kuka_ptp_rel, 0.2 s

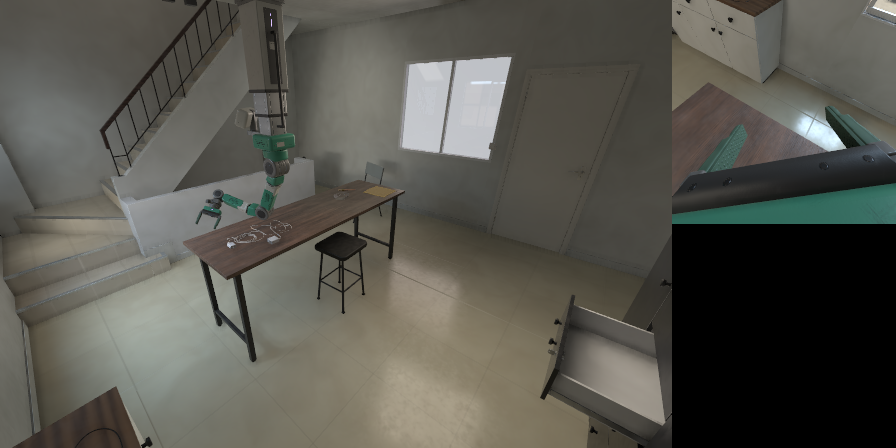R joints -4 20 -23 91 60 -99 86, 377 340 1070, -33 71 -63, 75 60 28, 110. Torso joints 382. Base. Camera -1392 977 1864, 62 -66 -43, -73 -68 -1

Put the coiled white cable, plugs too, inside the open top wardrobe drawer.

PTP_REL {A1 1.24, A2 -3.21, A3 0.63, A4 3.85, A5 -2.54, A6 0.63, A7 3.62}
